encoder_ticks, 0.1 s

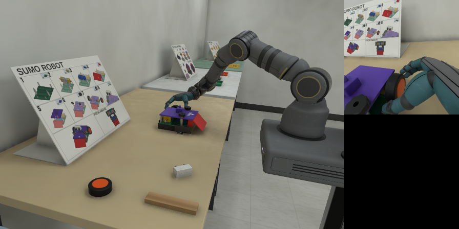R joints 20 61 -28 80 93 82 -68, 532 -142 50, 1 81 -59, 100 -1 0, 68, tips 12 -2 104, 18 79 105, 3 80 105. Torso joints 497. Base. Camera 263 868 378, 26 -91 -32, -96 -29 5
2275,2738,1729,2964,3106,2976,1276,68,12,-2,104,18,79,105,3,80,105,497,0,0,2048

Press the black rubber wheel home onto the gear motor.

2285,2746,1727,2946,3103,2983,1282,69,13,-2,104,18,80,105,3,80,105,497,0,0,2048
